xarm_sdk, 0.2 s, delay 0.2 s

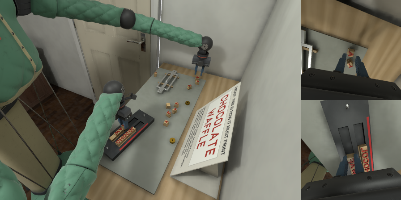R 546 -18 54, 12 -9 -99, 80 -58 15, 19. L 987 448 70, 1 0 -100, 95 -32 1, 28. Base. Camera 697 -542 709, -3 74 -67, 100 5 1
right.set_servo_cartesian([546.2, -18.4, 54.3, 171.4, 0.0, 54.2])
right.set_gripper_position(146)
left.set_servo_cartesian([986.6, 448.3, 70.4, 179.7, 0.0, 71.3])
left.set_gripper_position(216)
base.move(0.0, 0.0, 0.0)

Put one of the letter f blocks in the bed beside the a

right.set_servo_cartesian([544.8, -20.2, 49.5, 177.5, 0.1, 54.1])
right.set_gripper_position(100)
left.set_servo_cartesian([986.5, 448.3, 70.6, 179.7, 0.0, 71.3])
